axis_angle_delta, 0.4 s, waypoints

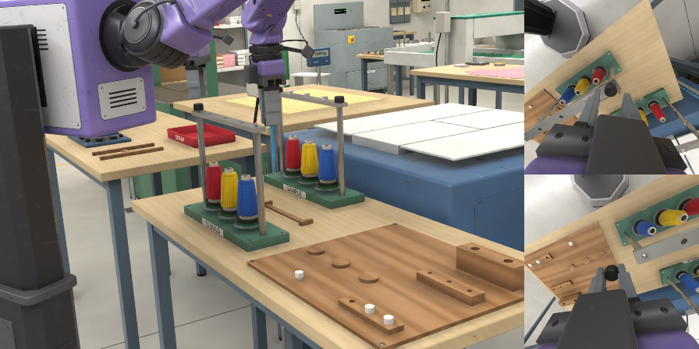R 366 -255 290, 0 0 -100, 61 80 0, 25. L 526 84 311, 0 0 -100, 93 36 0, 41. Base. Camera -784 -1088 534, 77 58 -25, 59 -81 -6

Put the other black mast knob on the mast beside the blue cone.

right position: 1.5 3.0 3.0; rotation: -0.01 0.00 1.00 22.3; gripper: 0.0
left position: 0.0 0.1 -0.1; rotation: -0.71 -0.48 0.52 0.5
base: 0.0 0.0 0.0
